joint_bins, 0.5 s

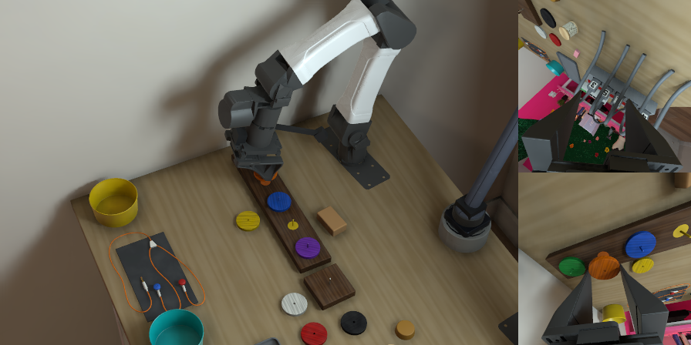R joints -8 -16 131 50 92 9, 271 -329 62, 25 -7 -97, 29 96 0, 49. L joints -32 -19 122 56 49 -24, 302 336 143, 58 -41 -71, 14 90 -41, 75. Camera 939 675 1433, -36 -55 -75, -84 55 0

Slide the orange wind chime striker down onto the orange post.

128 128 131 124 128 128 132 128 128 128 128 128 128 255
